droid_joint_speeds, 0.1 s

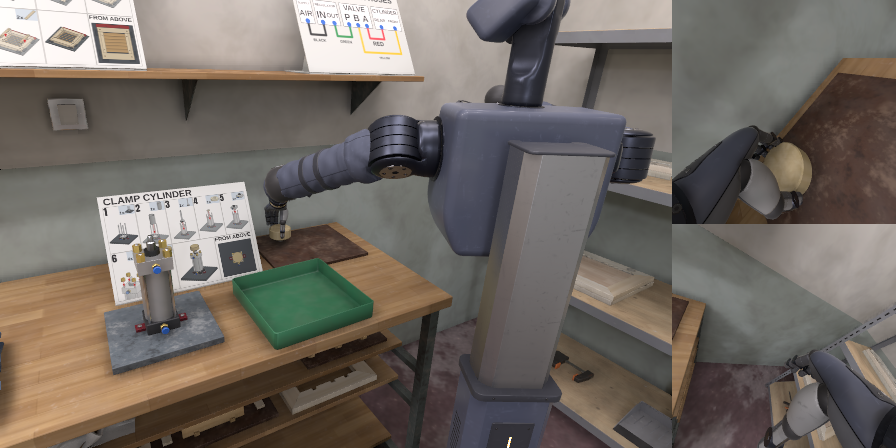R joints 85 34 -70 116 -124 101 -104, 522 -94 368, 0 0 -100, 100 -7 0, 96, tips 15 -12 123, 21 106 124, 4 106 125, -13 107 122, -28 104 102. L joints 52 49 -61 48 65 -37 12, 655 512 61, -1 0 -100, -98 -21 1, 68, tips 16 -13 125, 21 -96 127, 3 -95 125, -12 -92 121, -27 -94 108. Torso joints 808. Camera -750 363 647, 93 -3 -37, -2 -100 4

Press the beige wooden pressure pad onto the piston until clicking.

[0.00, 0.00, 0.00, 0.00, 0.00, 0.00, 0.00, 0.00, 0.000, 0.000, 0.000, 0.000, 0.000, 0.000, 0.000, 0.000, 0.000, 0.000, 0.000, 0.000, 0.000, 0.000, 0.000, -0.02, 0.62, -0.04, 1.18, -0.59, -0.46, 1.19, 0.44, 0.000, 0.000, 0.000, 0.000, 0.000, 0.000, 0.000, 0.000, 0.000, 0.000, 0.000, 0.000, 0.000, 0.000, 0.000, 0.002]
